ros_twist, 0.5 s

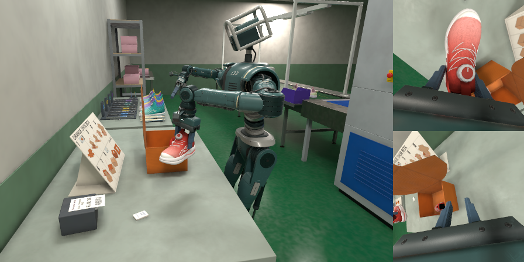R 399 -328 308, 53 35 -77, 0 -91 -41, 30. L 424 334 226, 10 -12 -99, 64 -75 16, 59. Base. Camera 563 1316 587, -18 -94 -30, -98 19 1

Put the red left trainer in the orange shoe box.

right_twist: {linear: {x: 0.000, y: 0.000, z: 0.000}, angular: {x: 0.00, y: 0.00, z: 0.00}}
right_gripper: {position: 0.030}
left_twist: {linear: {x: 0.065, y: -0.248, z: -0.004}, angular: {x: 0.00, y: -0.02, z: 0.56}}
left_gripper: {position: 0.050}
cmd_vel: {linear: {x: 0.000, y: 0.000}, angular: {z: 0.000}}
